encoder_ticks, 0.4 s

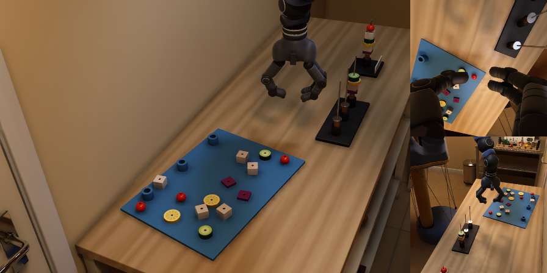R joints -11 140 -70 99 -2 39 -60, 262 -974 171, 0 0 -100, -96 29 0, 38, tips 0 -31 159, 15 30 160, -15 30 160. Torso joints 672. Base. Camera 545 177 897, -3 -81 -58, -99 9 -8
1921,3644,1247,3179,2022,2493,1369,38,0,-31,159,15,30,160,-15,30,160,672,0,0,2048

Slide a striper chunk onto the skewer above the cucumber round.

1860,3643,1350,3228,2013,2425,1375,38,0,-32,159,15,29,160,-15,30,160,673,0,0,2048
